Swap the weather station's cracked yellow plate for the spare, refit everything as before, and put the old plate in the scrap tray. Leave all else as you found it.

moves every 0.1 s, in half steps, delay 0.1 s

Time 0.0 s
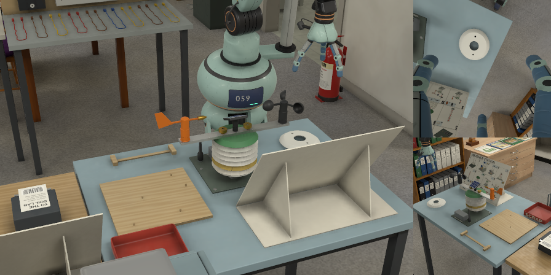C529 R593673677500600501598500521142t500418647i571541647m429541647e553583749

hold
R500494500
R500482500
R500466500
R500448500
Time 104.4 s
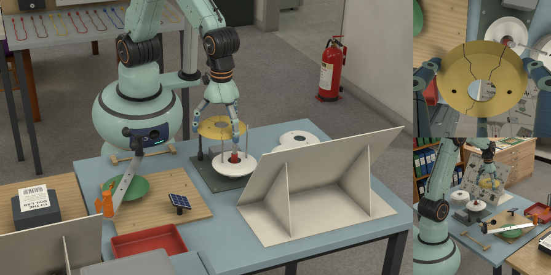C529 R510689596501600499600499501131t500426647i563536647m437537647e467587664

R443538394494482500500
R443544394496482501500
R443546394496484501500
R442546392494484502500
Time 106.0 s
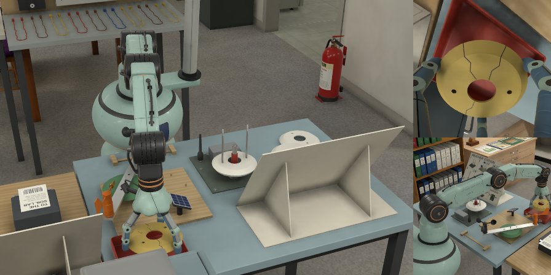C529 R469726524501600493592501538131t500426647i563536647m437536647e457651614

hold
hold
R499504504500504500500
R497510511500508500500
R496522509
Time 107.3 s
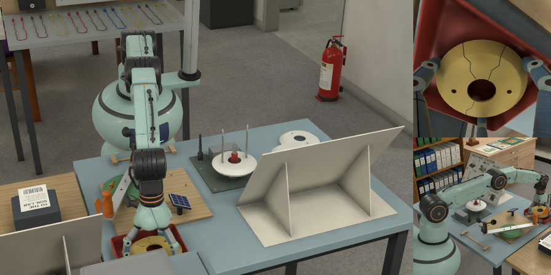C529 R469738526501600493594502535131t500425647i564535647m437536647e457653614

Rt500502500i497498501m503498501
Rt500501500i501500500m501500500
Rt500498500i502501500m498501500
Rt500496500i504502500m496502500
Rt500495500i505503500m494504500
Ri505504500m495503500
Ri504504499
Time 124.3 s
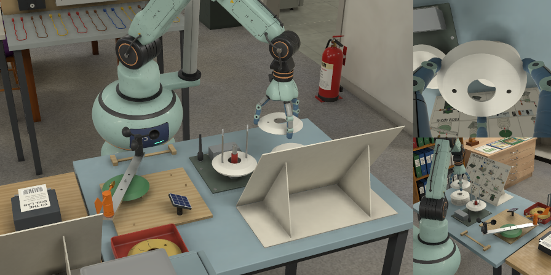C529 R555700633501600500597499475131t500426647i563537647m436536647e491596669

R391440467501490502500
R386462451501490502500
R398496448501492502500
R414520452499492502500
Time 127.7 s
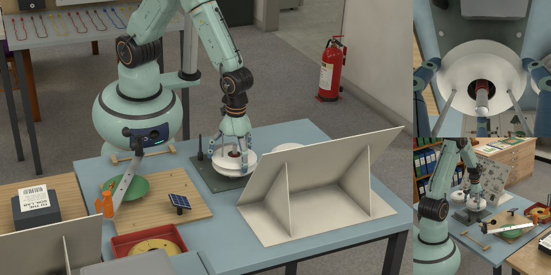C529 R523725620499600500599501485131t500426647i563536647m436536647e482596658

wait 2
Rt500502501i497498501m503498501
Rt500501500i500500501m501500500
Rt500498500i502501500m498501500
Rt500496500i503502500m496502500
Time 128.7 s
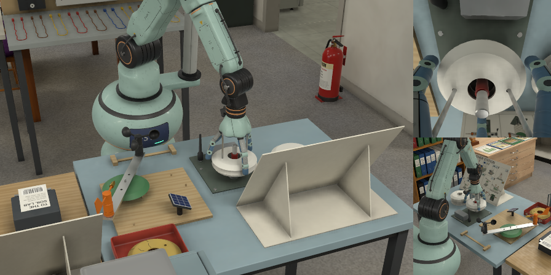C529 R523725620499600500599501485142t500417647i571541647m429541647e482596658

R500492500t500501500
R500478500
R500452500
R500418500
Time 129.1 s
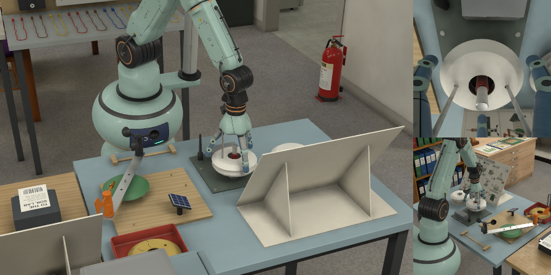C529 R523722620499600500599501485142t500418647i571541647m429541647e481595659

R502398501
R505394503
R534416509
R579450523
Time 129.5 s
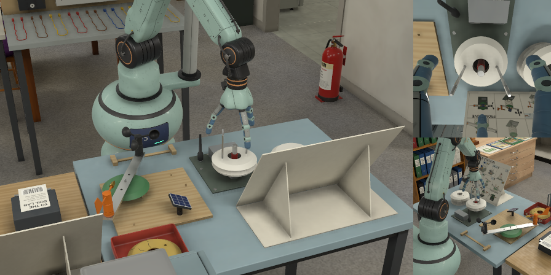C529 R524700620500600499599500485142t500418647i571541647m429541647e473587668

R611488533
R622526534
R617552531
R611568527
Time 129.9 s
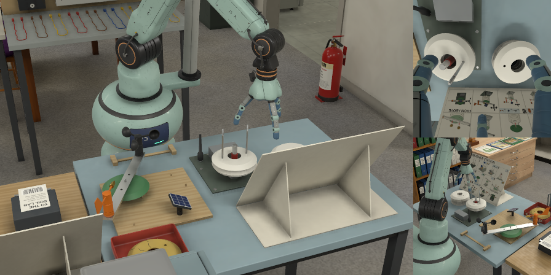C529 R547700627499600500599501485142t500418647i571541647m429541647e483591668

R600576524
R585580520
R560572514
R529554506
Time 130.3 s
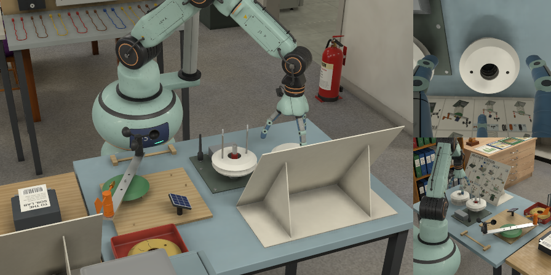C529 R568716632498600500599502485142t500418647i571541647m429541647e501605665

R509532502
R500514500
hold
hold
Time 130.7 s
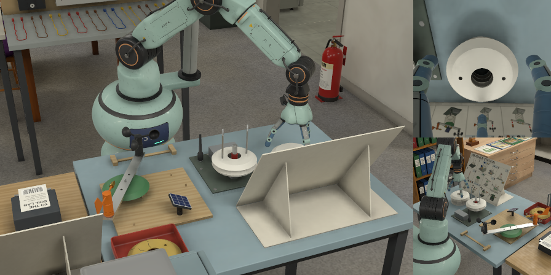C529 R570722632499600500599501485142t500418647i571541647m429541647e505610664

hold
R500516500
R500532500
R500540500
R502536499
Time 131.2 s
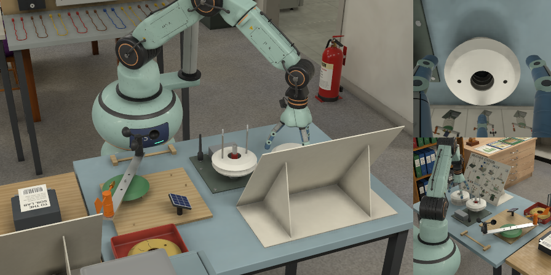C529 R570725633499600500599501485142t500418647i571541647m429541647e506612663

R500522500
hold
hold
hold
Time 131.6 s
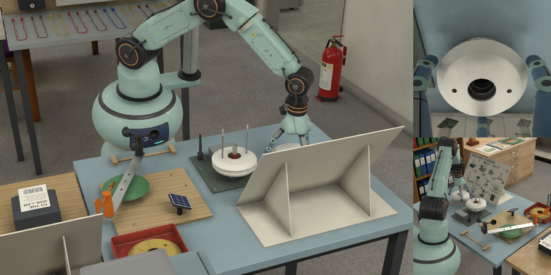C529 R570730633499600500599501485142t500418647i571541647m429541647e508615663

Rt500506500i495497500m505497500
Rt500512500i490494500m510494500
Rt500511500m510494500
Rt500508500m505497500
Rt500499501i498499502m502499502
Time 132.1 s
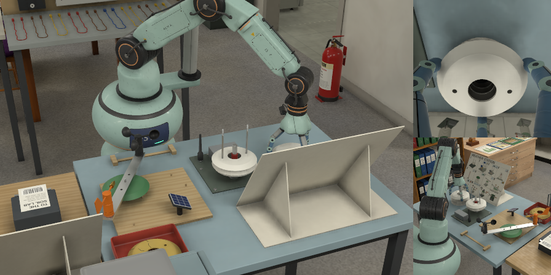C529 R570730633499600500599501485131t500427646i564537647m436537646e508614663

Rt500500502i496497503m504497503
R500498500
R500484500t500505501i493496501m507496501
R496466501t500506500i494497500m506497500
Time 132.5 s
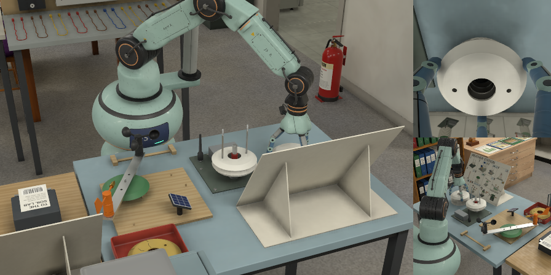C529 R570729632499600500599501485132t500425648i564537648m436536648e508614663

R482438503
R466412503
R446394501i494496502
R430390495m506496502
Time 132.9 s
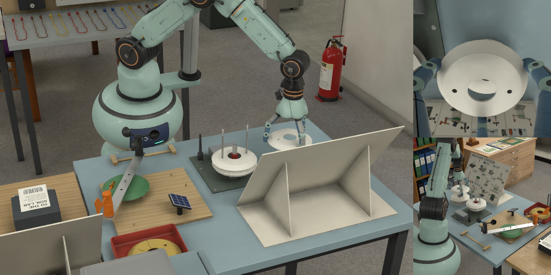C529 R565714633500600499599500485131t500426647i563537647m437537647e501606665

R417396484502500499500
R407408474
R393428462
R386454456
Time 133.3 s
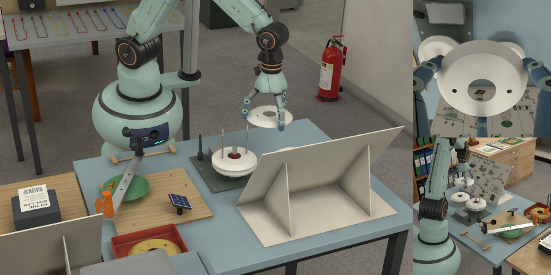C529 R546693629501600500599499485131t500426647i563537647m437536647e483590670

R388488457
R402516463
R442530477
R476530490
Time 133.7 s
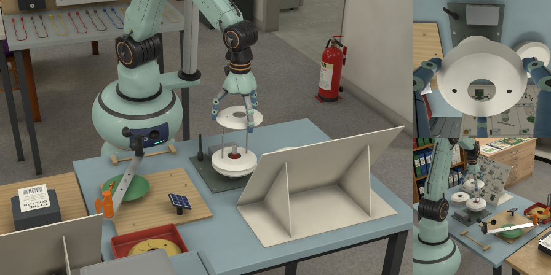C529 R524691620501600501599499485131t500426647i563537647m437536647e470584672

R495520497
hold
hold
hold
R500502500498500501500
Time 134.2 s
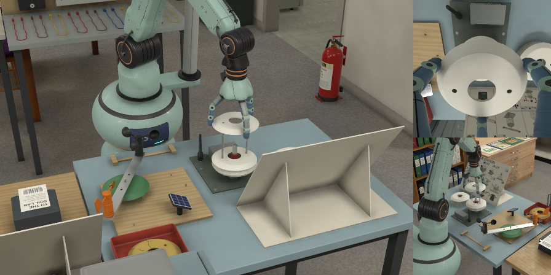C529 R523695619500600500599500485131t500426647i563537647m437536647e470585670

R498506501499502502500
R498508501499502502500
R500508500
R500508500
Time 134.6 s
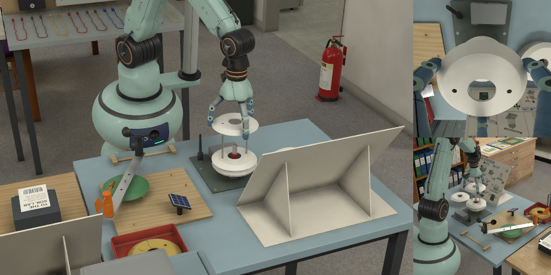C529 R522696619499600499599501484131t500426647i563537647m437536647e471585670

R500508500
R500510500
R500510500
R500506500
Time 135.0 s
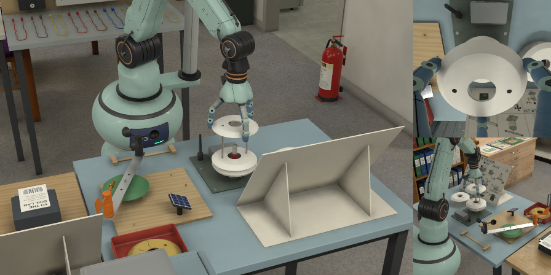C529 R522698619499600499599501484131t500426647i563537647m437536647e471586669

hold
hold
R500516500
R500536500
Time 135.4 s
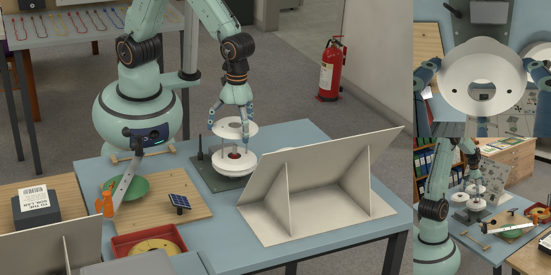C529 R522699619499600499599501484131t500426647i563537647m437536647e472586669

R500558500
R500574500
R500572500
R500558500
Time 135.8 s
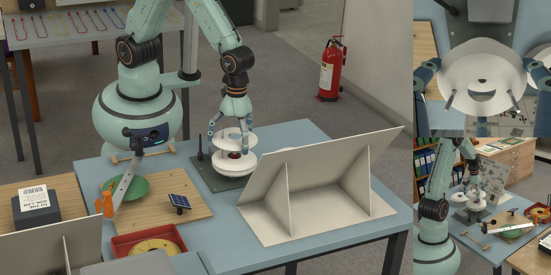C529 R523711620499600500599501485131t500426647i563537647m437536647e476590664

R500542500
R500530500
R498514501
hold
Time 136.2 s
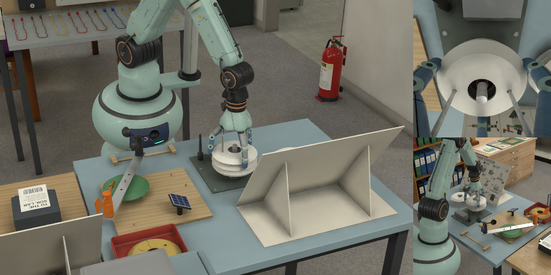C529 R523721620499600500599501484131t500426647i563537647m437536647e480594660

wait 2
R500500500t500504501i496497501m504497501
Rt500501500i499499500m501499500
Rt500499500i501501500m499501500
Rt500497500i503502500m497502500
Rt500495500i504502500m496502500
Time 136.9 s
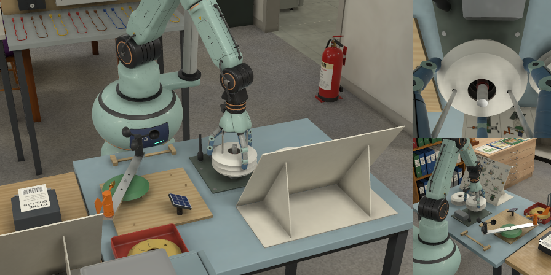C529 R522721620499600499599501484132t500425646i564537647m436537647e480594660

Rt500493500i505503500m494503500
Ri504502500
hold
hold
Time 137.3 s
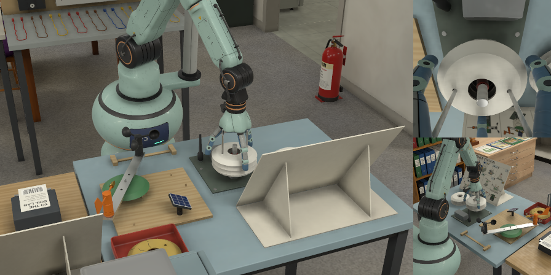C529 R522721620499600499599501484142t500417646i571541647m429541646e480594660

hold
R500498500t500501500
R500486500
R500466500
R500434500
R502410501
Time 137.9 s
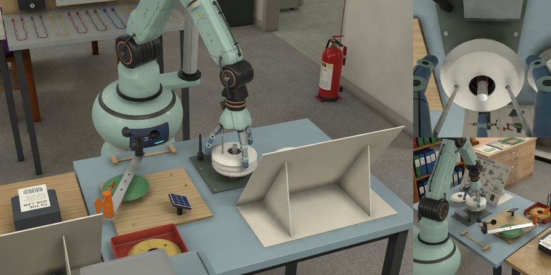C529 R522718619499600499599501484142t500418646i571541647m429541647e479592662

R512406505
R530418510
R569452524
R606488537
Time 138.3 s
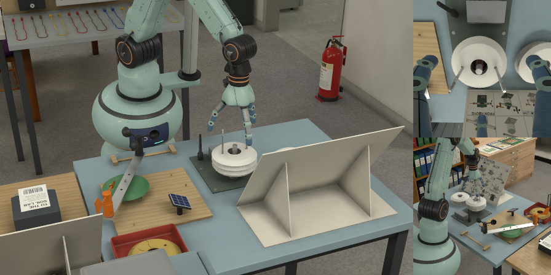C529 R525698621499600499599501484142t500418646i571541647m429541647e473586669

R619526539
R618552535501498498500
R610572527
R601584519
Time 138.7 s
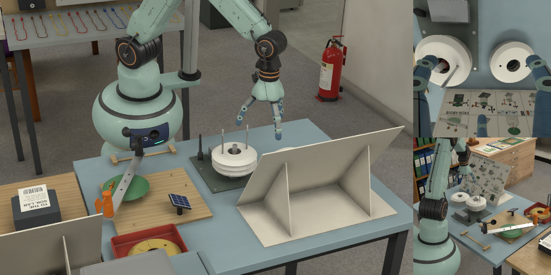C529 R549702629499600499599501485142t500418646i571541647m429541647e487593668

R587590513
R567586510
R537564506
R513544501
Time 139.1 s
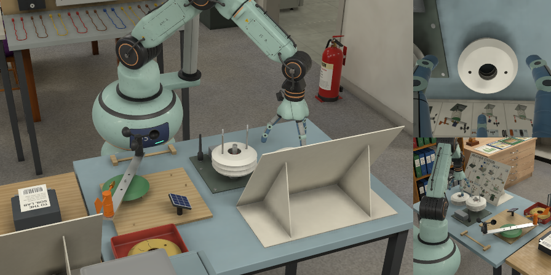C529 R568720632499600500599501485142t500418646i571541647m429541647e504609664

R502522499
hold
hold
hold
